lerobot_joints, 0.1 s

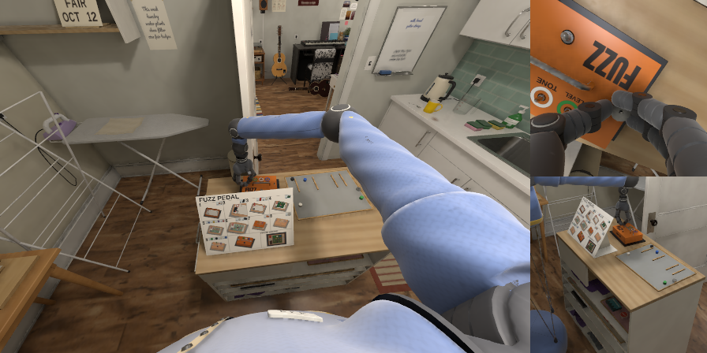R joints 81 13 -103 74 -74 -4 41, 837 13 81, 0 -1 -100, -34 94 -1, 6, tips 0 -18 175, 15 1 173, -15 20 178. Torso joints 872. Base. Camera 136 -16 868, 68 -9 -73, -13 -99 0
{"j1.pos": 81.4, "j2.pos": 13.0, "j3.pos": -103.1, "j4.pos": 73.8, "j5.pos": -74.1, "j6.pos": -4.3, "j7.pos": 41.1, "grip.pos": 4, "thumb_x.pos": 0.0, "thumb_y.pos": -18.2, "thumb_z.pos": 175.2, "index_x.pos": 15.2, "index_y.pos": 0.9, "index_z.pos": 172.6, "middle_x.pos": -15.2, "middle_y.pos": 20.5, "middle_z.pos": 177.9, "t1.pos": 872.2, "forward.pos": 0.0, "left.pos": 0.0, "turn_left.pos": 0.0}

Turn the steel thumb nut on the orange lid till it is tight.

{"j1.pos": 81.3, "j2.pos": 13.2, "j3.pos": -102.8, "j4.pos": 74.2, "j5.pos": -74.1, "j6.pos": -4.8, "j7.pos": 38.7, "grip.pos": 0, "thumb_x.pos": 0.0, "thumb_y.pos": -2.3, "thumb_z.pos": 168.8, "index_x.pos": 15.2, "index_y.pos": 0.1, "index_z.pos": 172.5, "middle_x.pos": -15.2, "middle_y.pos": 4.3, "middle_z.pos": 172.0, "t1.pos": 872.6, "forward.pos": 0.0, "left.pos": 0.0, "turn_left.pos": 0.0}
